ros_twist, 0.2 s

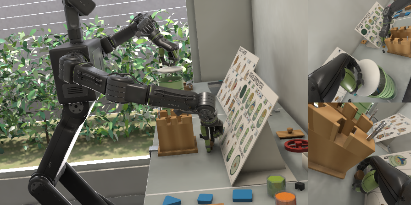R 544 -345 15, 0 1 -100, 17 98 1, 50, tips 15 15 125, 24 79 125, 6 80 125, -10 40 66, -21 39 59. L 424 16 263, 7 -5 -100, -86 50 -8, 0, tips 17 -36 106, 19 -51 108, 7 -45 63, -10 -42 56, -22 -42 50. Base. Camera 488 -1761 583, -9 96 -26, 99 6 -13

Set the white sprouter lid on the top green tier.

right_twist: {linear: {x: 0.000, y: 0.000, z: 0.000}, angular: {x: 0.00, y: 0.00, z: 0.00}}
right_gripper: {position: 0.052}
right_thumb: {thumb_x: 0.004, thumb_y: 0.000, thumb_z: -0.006}
right_index: {index_x: 0.000, index_y: 0.000, index_z: 0.000}
right_middle: {middle_x: 0.000, middle_y: 0.000, middle_z: 0.000}
right_ring: {ring_x: 0.000, ring_y: 0.000, ring_z: 0.000}
right_little: {little_x: 0.000, little_y: 0.000, little_z: 0.000}
left_twist: {linear: {x: -0.017, y: -0.004, z: -0.076}, angular: {x: 0.00, y: 0.00, z: 0.00}}
left_gripper: {position: 0.000}
left_thumb: {thumb_x: 0.000, thumb_y: 0.000, thumb_z: 0.000}
left_index: {index_x: 0.000, index_y: 0.000, index_z: 0.000}
left_middle: {middle_x: 0.000, middle_y: 0.000, middle_z: 0.000}
left_ring: {ring_x: 0.000, ring_y: 0.000, ring_z: 0.000}
left_little: {little_x: 0.000, little_y: 0.000, little_z: 0.000}
cmd_vel: {linear: {x: 0.000, y: 0.000}, angular: {z: 0.00}}
